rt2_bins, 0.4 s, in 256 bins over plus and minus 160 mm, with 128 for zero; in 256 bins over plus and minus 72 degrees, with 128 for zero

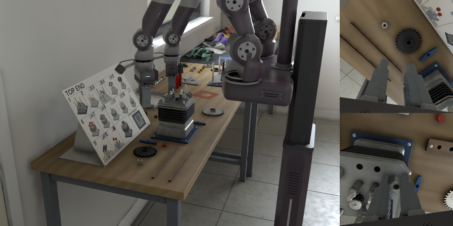R 379 10 173, -1 0 -100, 34 -94 0, 16. L 373 303 219, -1 0 -100, 61 -79 0, 27. Base. Camera -159 1514 694, 32 -88 -36, -94 -34 0

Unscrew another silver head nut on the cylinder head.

0 128 128 128 128 128 109 170 128 128 128 128 128 128 182 128 128 128
